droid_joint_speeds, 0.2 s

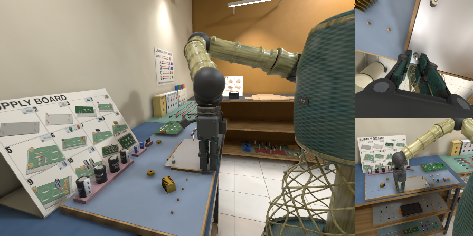R joints 108 8 69 108 -77 -68 109, 571 187 46, 0 -1 -100, -26 -97 1, 20. Torso joints 557. Base. Camera 627 648 300, 7 -97 -24, -100 -6 -5

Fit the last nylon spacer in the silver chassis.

[0.02, 0.02, 0.04, 0.01, 0.02, -0.03, -0.03, 0.77, -0.001, 0.000, 0.000, 0.00]
